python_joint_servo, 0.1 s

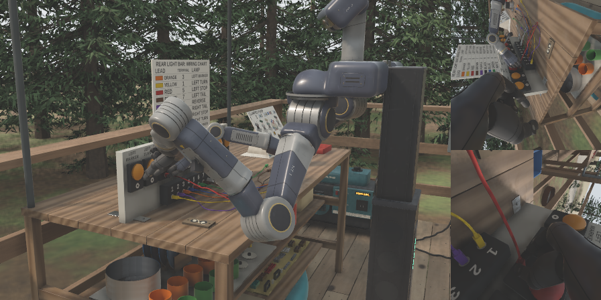R joints 16 52 -51 66 45 -52 -86, 692 -52 135, 78 -15 -60, -1 97 -26, 0, tips 18 37 124, 16 58 125, 7 45 62, -10 43 56, -22 41 51. L joints 83 53 -30 91 95 -110 -108, 400 441 287, 71 0 -71, 1 100 0, 13, tips 15 -27 124, 15 -67 126, 6 -44 74, -10 -41 66, -21 -39 59. Torso joints 647. Base. Camera -228 1265 556, 45 -87 -20, -89 -46 0
right.servo_j([0.273, 0.913, -0.884, 1.145, 0.785, -0.903, -1.503])
right.gripper.move(0.000)
right.move_thumb(0.018, 0.037, 0.124)
right.move_index(0.016, 0.058, 0.125)
right.move_middle(0.007, 0.045, 0.062)
right.move_ring(-0.010, 0.043, 0.056)
right.move_little(-0.022, 0.041, 0.051)
left.servo_j([1.442, 0.921, -0.523, 1.593, 1.660, -1.925, -1.888])
left.gripper.move(0.013)
left.move_thumb(0.015, -0.027, 0.124)
left.move_index(0.015, -0.067, 0.126)
left.move_middle(0.006, -0.044, 0.074)
left.move_ring(-0.010, -0.041, 0.066)
left.move_little(-0.021, -0.039, 0.059)
torso.move(0.647)
base.move(0.000, 0.000, 0.000)

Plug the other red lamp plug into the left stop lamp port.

right.servo_j([0.277, 0.902, -0.885, 1.165, 0.757, -0.900, -1.484])
right.move_thumb(0.018, 0.046, 0.121)
right.move_index(0.017, 0.048, 0.122)
right.move_ring(-0.010, 0.043, 0.055)
right.move_little(-0.021, 0.041, 0.051)
left.move_ring(-0.010, -0.041, 0.065)
left.move_little(-0.021, -0.038, 0.059)
